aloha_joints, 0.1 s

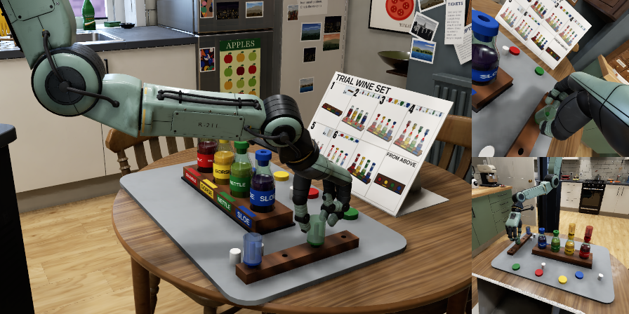R joints 68 9 73 21 -51 -37, 348 -471 93, 0 0 -100, 76 -65 0, 40, tips 20 27 148, 31 87 150, 8 87 149, -13 48 79. Torso joints 833. Base. Camera -602 -532 576, 91 22 -35, 23 -97 0
[1.192, 0.166, 1.280, 0.368, -0.897, -0.638, 0.35, 0.020, 0.027, 0.148, 0.031, 0.087, 0.150, 0.008, 0.087, 0.149, -0.013, 0.048, 0.079, 0.833, 0.000, 0.000, 0.000]

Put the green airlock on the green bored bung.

[1.191, 0.170, 1.245, 0.377, -0.865, -0.653, 0.38, 0.020, 0.025, 0.149, 0.030, 0.088, 0.150, 0.008, 0.087, 0.150, -0.014, 0.048, 0.079, 0.834, 0.000, 0.000, 0.000]
